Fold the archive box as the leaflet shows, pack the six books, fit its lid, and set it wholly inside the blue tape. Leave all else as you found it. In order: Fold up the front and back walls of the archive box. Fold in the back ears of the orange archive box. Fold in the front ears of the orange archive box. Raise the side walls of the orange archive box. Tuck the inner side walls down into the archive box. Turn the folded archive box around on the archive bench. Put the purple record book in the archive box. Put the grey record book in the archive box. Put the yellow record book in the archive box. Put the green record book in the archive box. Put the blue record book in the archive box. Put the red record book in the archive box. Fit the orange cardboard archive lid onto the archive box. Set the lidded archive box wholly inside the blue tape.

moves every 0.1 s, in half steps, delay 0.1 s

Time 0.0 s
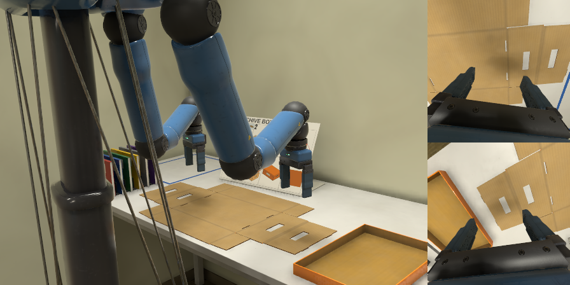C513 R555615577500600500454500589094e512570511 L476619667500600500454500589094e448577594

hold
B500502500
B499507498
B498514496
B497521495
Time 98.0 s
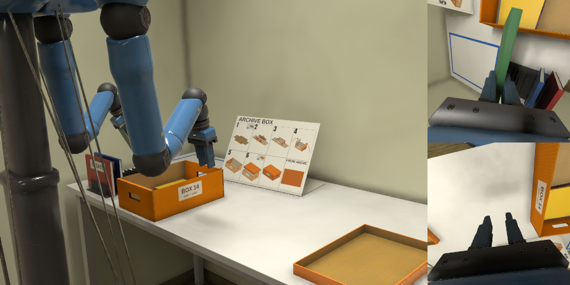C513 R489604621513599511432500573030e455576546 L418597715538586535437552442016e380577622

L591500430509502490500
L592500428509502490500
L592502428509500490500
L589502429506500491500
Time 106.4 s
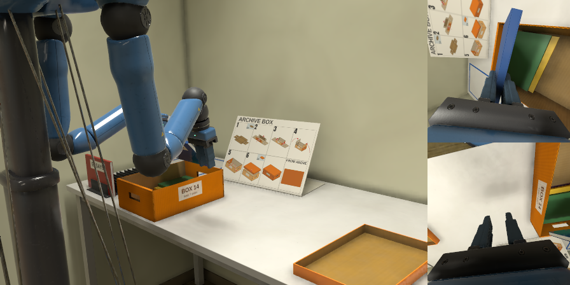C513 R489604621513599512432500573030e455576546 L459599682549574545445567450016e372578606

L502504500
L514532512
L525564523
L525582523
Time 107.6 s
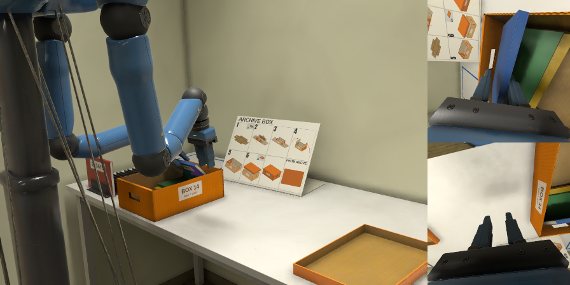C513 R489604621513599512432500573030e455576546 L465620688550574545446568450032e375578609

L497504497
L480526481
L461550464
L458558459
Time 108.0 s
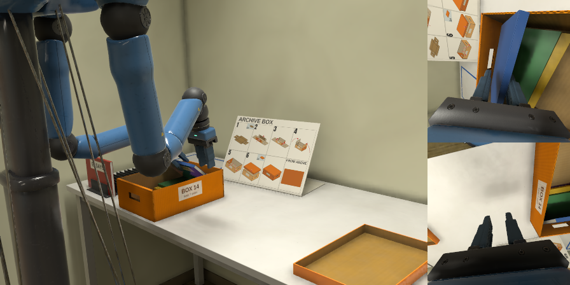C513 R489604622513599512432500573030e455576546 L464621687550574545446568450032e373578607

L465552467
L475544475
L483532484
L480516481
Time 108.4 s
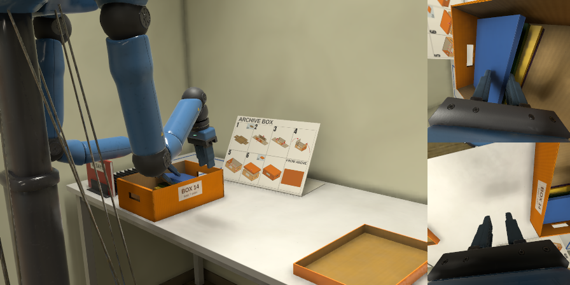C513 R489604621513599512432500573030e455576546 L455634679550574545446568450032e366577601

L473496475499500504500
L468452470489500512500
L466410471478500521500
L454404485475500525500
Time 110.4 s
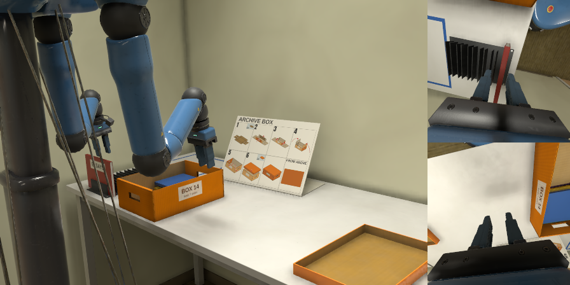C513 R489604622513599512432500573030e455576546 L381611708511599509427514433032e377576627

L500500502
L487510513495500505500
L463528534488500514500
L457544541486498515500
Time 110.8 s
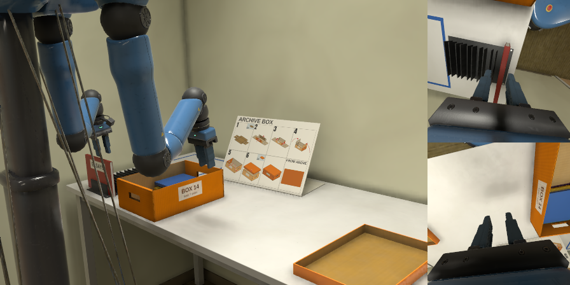C513 R489604621513599512432500573030e455576546 L381612709508599507426511433032e377576629

L468556531491500510500
L484554517
L495538505
L500520500500500500468
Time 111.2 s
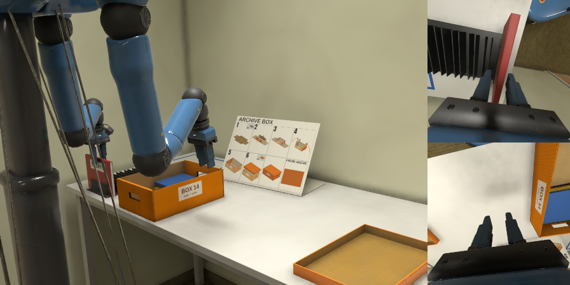C513 R489604622513599512432500573030e455576546 L374622716501600500426500433032e376574637

L500508498
hold
hold
hold
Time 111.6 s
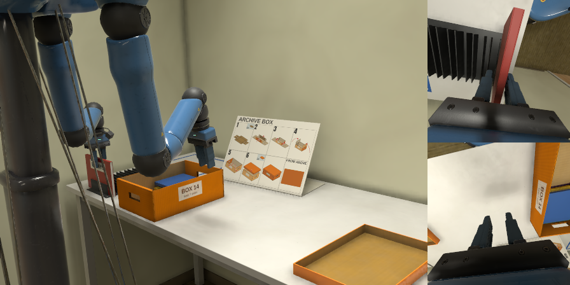C513 R489604621513599512432500573030e455576546 L374626716501600500426500433021e376574637

hold
L505474495503500497500
L516426485506500493500
L540398481516500485500
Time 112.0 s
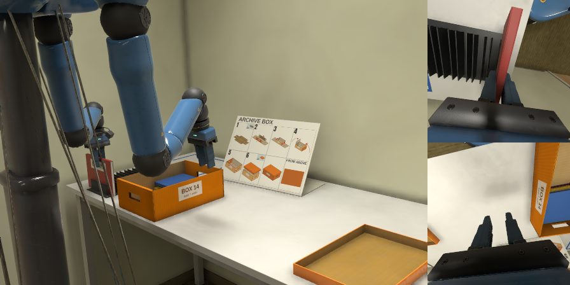C513 R489604622513599512432500573030e455576546 L374624716501600500426501433016e376574636

L569402486527500474500
L595420492534500463500
L610434498536500461500
L616450495534500463500
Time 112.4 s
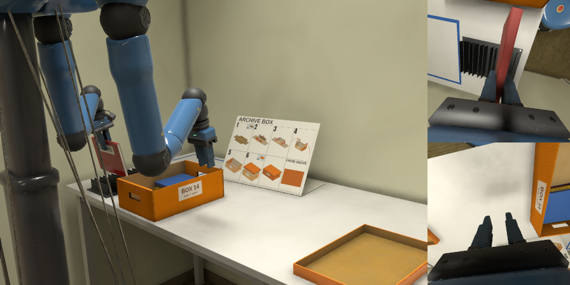C513 R489604621513599512432500573030e455576546 L387605712519597517429525435016e377576628

L616466481528500470500
L614482464520500478500
L613492449514500485500
L611496442509500490500
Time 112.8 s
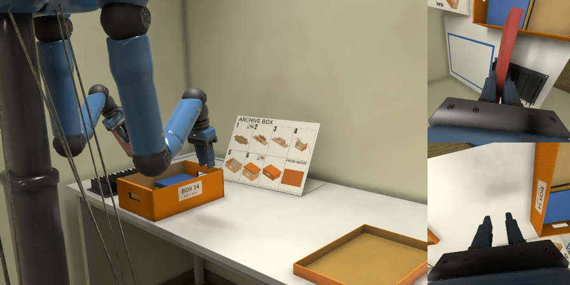C513 R489604622513599511432500573030e455576546 L412598708539585536437553442016e378578614

L611498441509500490500
L611500442509502490500
L611502442509502490500
L611500442509500490500
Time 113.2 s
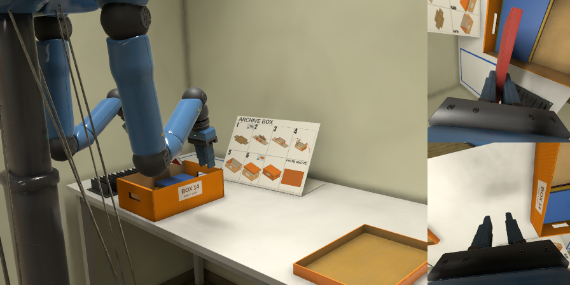C513 R489604621513599512432500573030e455576546 L433598697543580541441559445016e374578605

L609500440507500489500
L586500453506502491500
L543498477
hold
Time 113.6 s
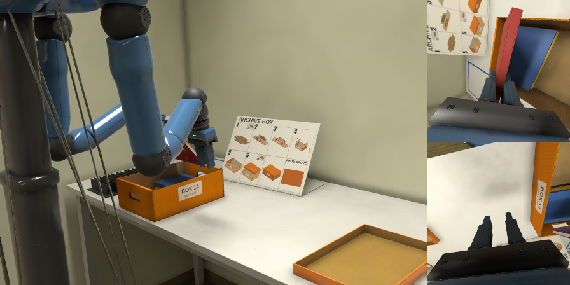C513 R489604622513599512432500573030e455576546 L458599683548575545445566449016e372578606

hold
L498496500500500498500
L507512506
L520540517
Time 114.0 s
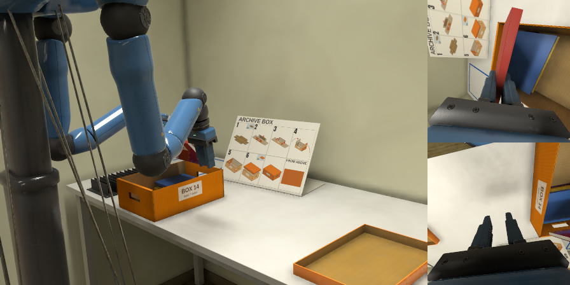C513 R489604622513599512432500573030e455576546 L459598683549574545445567450016e372578606

L527562523
L522570520
L513562513
L506540508
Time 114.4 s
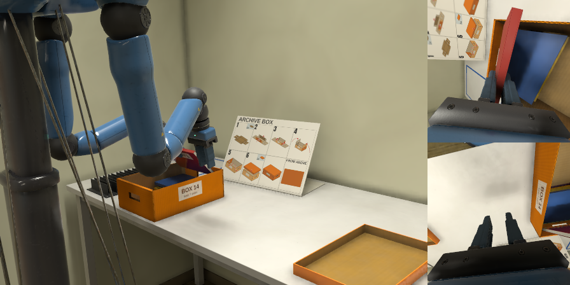C513 R489604621513599512432500573030e455576546 L464611687549574545445567450016e375578608

L501518502500500498516
L499506498
L499500498
hold
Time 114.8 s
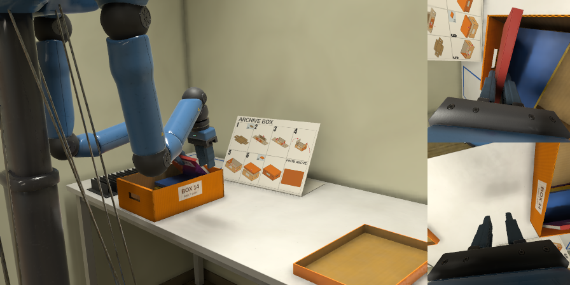C513 R489604622513599512432500573030e455576546 L465617688550574545446567450024e375578609

hold
hold
L490514489
L470540470
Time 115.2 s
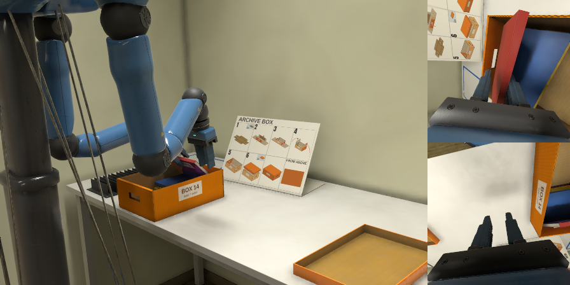C513 R489604621513599512432500573030e455576546 L465617688550574545446568450032e375578609

L458556461
L459556463
L470548472
L480538481
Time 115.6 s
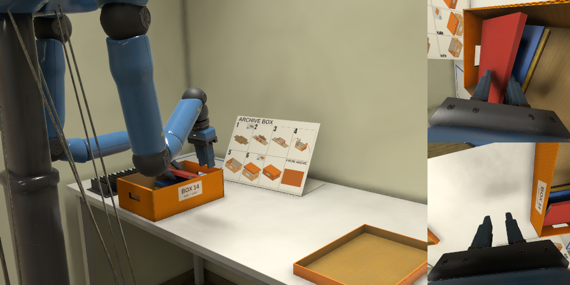C513 R489604621513599512432500573030e455576546 L456629680550574545446568450032e368577602

L484524482
L479510476
R519502482500500500506 L474476473494500507500
R552504449500500498500 L472428473483500519500
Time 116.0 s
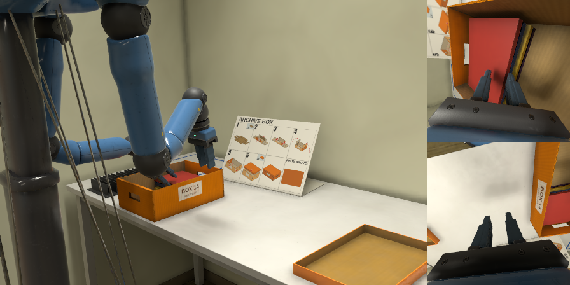C513 R490605621513599512432500573030e455576546 L452633676549574545445567450032e363576599

R574506423 L487402476471500520538
R582508417 L513398481458498512500
R583510419502502499500 L543408486447496499500
R585510422 L574418493436494484500
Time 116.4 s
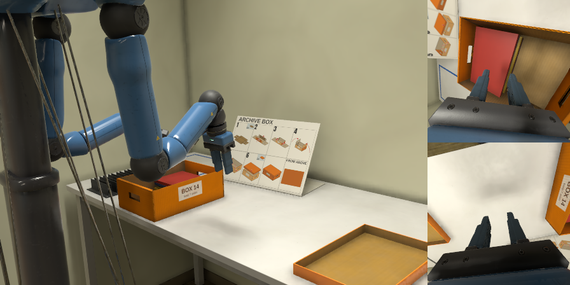C513 R503606607513598512432500573036e454577538 L450615671541586529440550438039e367577602

R583510421 L593420500427492478500
R583508421 L599418499423492477500
R581508419500502498500 L601416500423494477500
R581508419 L601414500423494479500
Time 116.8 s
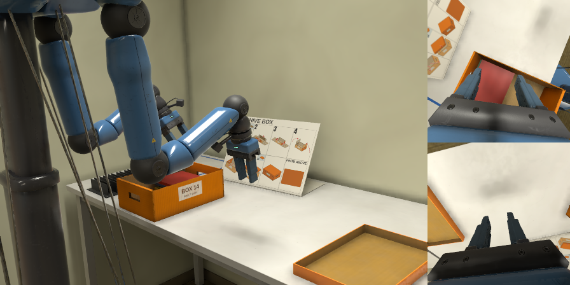C513 R523608587513598513433499574036e454578534 L471596670554582481449514415070e388577622

R583508419 L599410499420496481500
R584508417499502498500 L598408501420496483500
R583508419 L599408506419498485500
R583508419500502498500 L598408505421502487500
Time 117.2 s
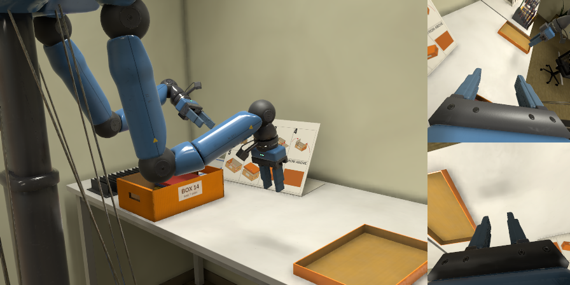C513 R540610569514598514434499575036e460577534 L493577669564551442451469419070e404568642

R580506423 L591410506424504490500
R573506429 L584416508430506491500
R563506437 L572426507440506492500
R538502462 L544454506465502493500
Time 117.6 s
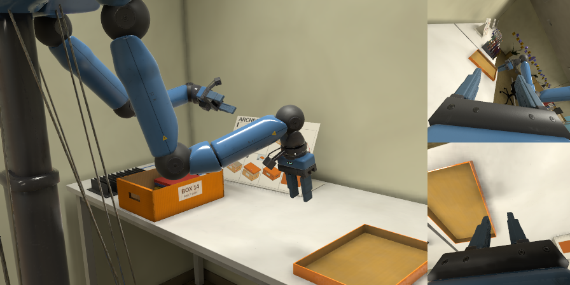C513 R555612555515598514434499575036e470575533 L510561670563514424446437444070e419554656

L514482501486500497500
R498498500
hold
hold
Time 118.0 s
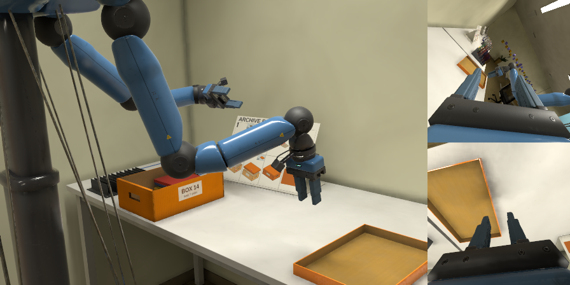C513 R560612549515598514434499575036e474574532 L516555671562500422444430456070e424548659

hold
B500497500
B502490500
B504479501
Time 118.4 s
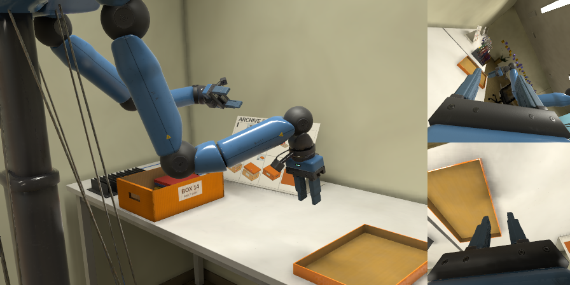C513 R560612549515598514434500575036e474574532 L516555670562499422444430456070e424548659

B505467502
B507457502
B508450502
L508500494 B509444502
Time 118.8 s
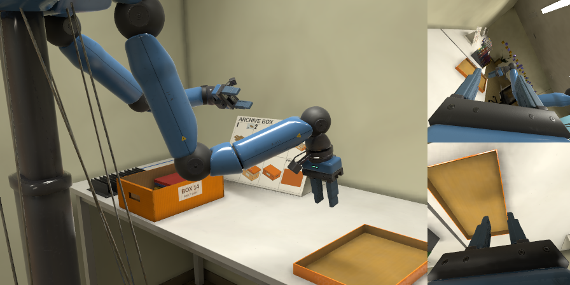C513 R572612540515598514434500575036e485574524 L527555661563499422444430456070e434548651

R502500499 B510440502
B511439502
B510440503
B510442503
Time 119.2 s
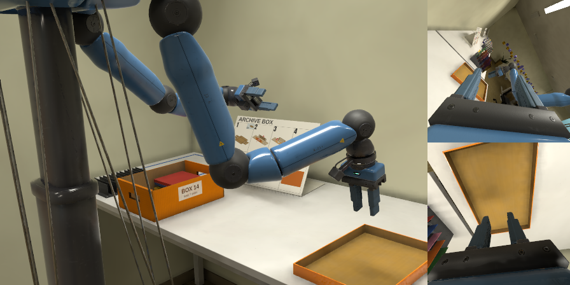C513 R594612524515598514433499575036e505574508 L548555645563500422445430455070e454548634

B509447502
B508454501
B506462501
L493498504500500500500 B504471501
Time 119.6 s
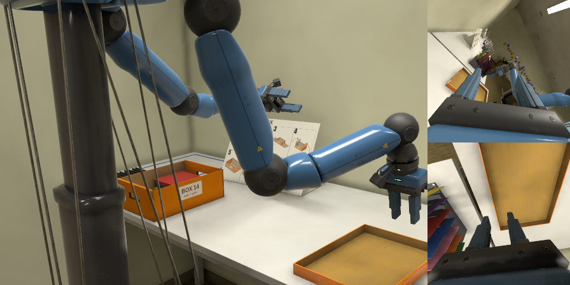C513 R612613510515598514433499574036e524574494 L566555631564500423445430455070e472548620

B503483501
hold
hold
hold
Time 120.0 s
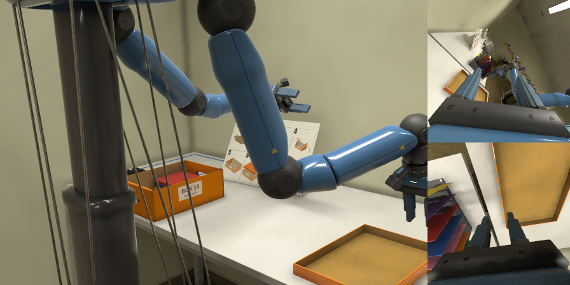C513 R617612507515598514433499574036e531574488 L570555627564500423445430454070e478548614

hold
hold
hold
hold
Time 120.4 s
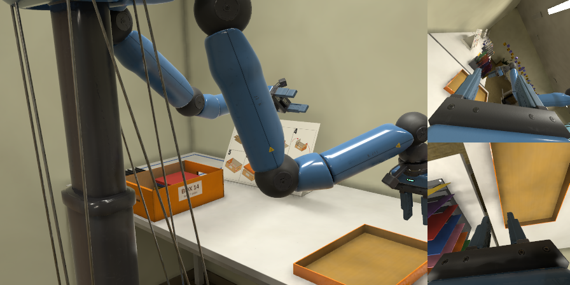C513 R616612508515598514433500574036e531574489 L569555628564500423445430455070e478548615

hold
hold
hold
R500500500 L498500500
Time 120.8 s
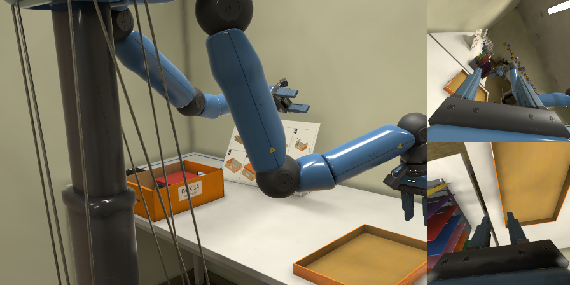C513 R616612507515598514433500574036e531574489 L570555628564500423445430455070e478548614

R500512498e500512500 L500510498e500512500
R500528498e500528500 L502528499e500528500
R500542500e500540500 L502542499e500540500
R500544502e500542500 L500544500e500542500
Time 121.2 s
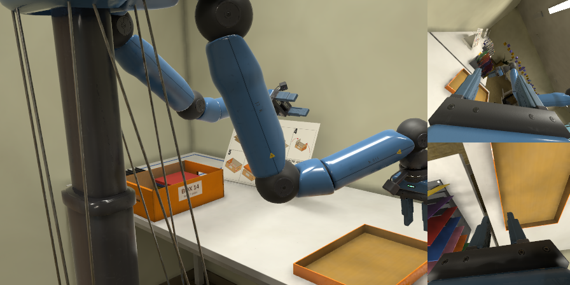C513 R616615507515598514433499574036e531577489 L570558628564500423445430455070e478551614

R500540502e500542500 L500540502e500542500
R500526500e502534500 L498528501e500534500
R500510498
hold
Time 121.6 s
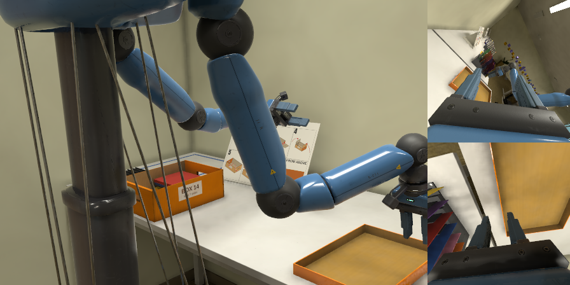C513 R616624508515598514433500574036e531586489 L570567628564500423445430455070e478560614

hold
R498500500
hold
R500508502500500502488
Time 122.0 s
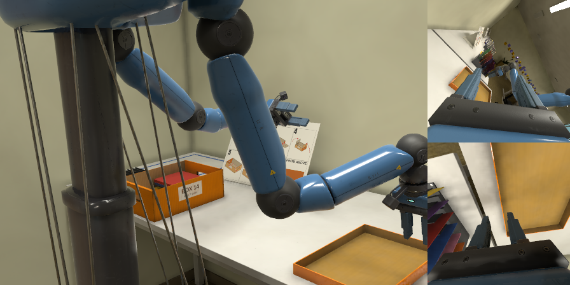C513 R616624507515598514433499574036e531586489 L569567628564500423445430455070e478560614

R501536506494500507500
R502564511489500510500
R502576511487500511500
R503578511487502511500
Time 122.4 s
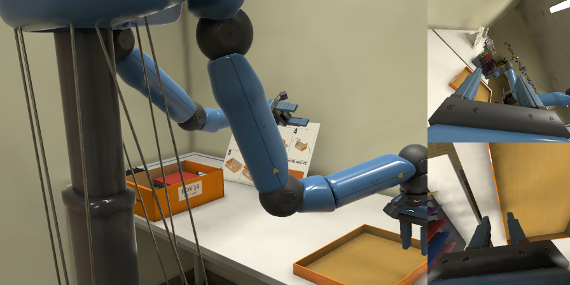C513 R616634509509599509433499574036e532585490 L569567628564500423445430455070e478560614

R501576513487502513500
R502570511489500512500
R501550506
R500528502498500501476
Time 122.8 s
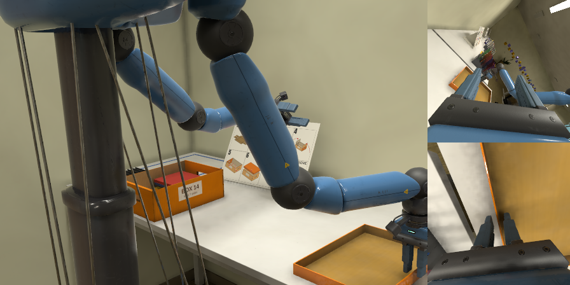C513 R617650511500600500433500575024e539583493 L570567628564500423445430455070e478560614

R500510500
hold
hold
R498498500
R500488500
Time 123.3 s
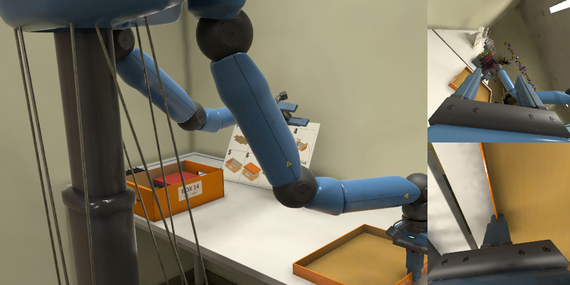C513 R617652511499600499433500575002e540582493 L569567628564500423445430455070e478560614

R500470500 L500500498
R500434500 L503500495
R500400502 L506500491
R501388506502500499500 L507500489
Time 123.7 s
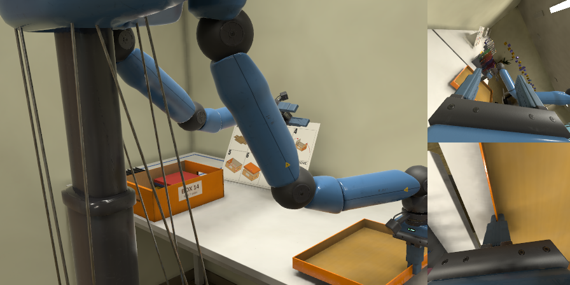C513 R617645511500600500433500574002e539583493 L570567627564500423445430455070e478560614

R500392516505500495500 L507500489
R501400539511502488500 L506500491
R503408563516502483500 L506500491
R503414579520500478500 L507500489
